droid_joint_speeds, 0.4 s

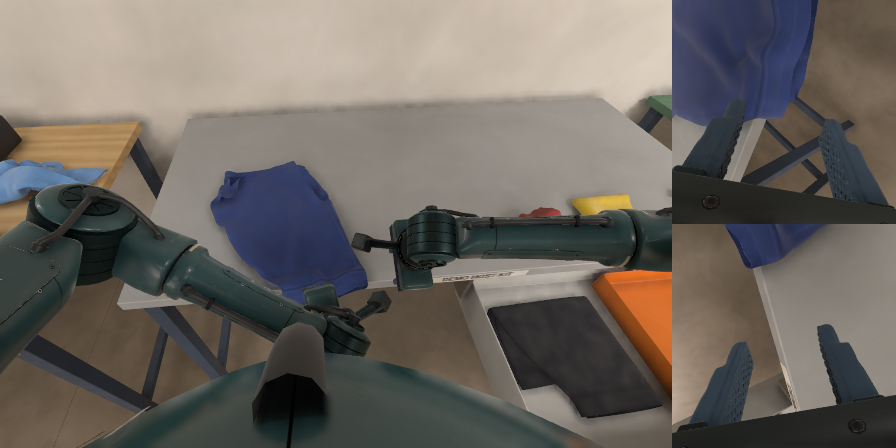R joints 64 45 -95 115 38 -73 -9, 444 -160 285, 42 -1 -91, 91 -1 42, 50. L joints 72 3 -121 107 28 -92 41, 382 -3 262, 65 11 -75, -74 -14 -66, 56. Torso joints 501. Base. Head -6 49. Camera 107 -8 802, 66 -6 -75, -10 -100 0

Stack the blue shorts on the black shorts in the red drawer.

[0.00, 0.00, 0.00, 0.00, 0.00, 0.00, 0.00, 0.55, -0.31, -0.37, -0.46, -0.28, -0.50, -0.53, 0.44, 0.49, -0.001, 0.000, 0.000, 0.000, 0.00, 0.00]
